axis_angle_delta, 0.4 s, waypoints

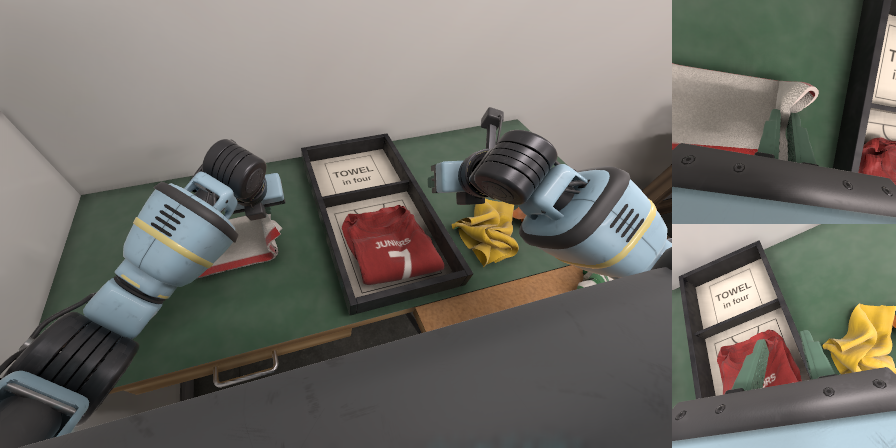R 492 -335 979, 65 -11 -75, -18 -98 -1, 40. L 593 20 889, 40 -8 -91, -5 -100 6, 10. Base. Head -15 52. Camera 131 -20 1397, 59 -16 -79, -26 -97 0

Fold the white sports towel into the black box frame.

right position: 0.0 0.0 0.0
left position: -0.2 4.4 1.2; rotation: -0.99 0.06 0.16 5.4; gripper: 0.5
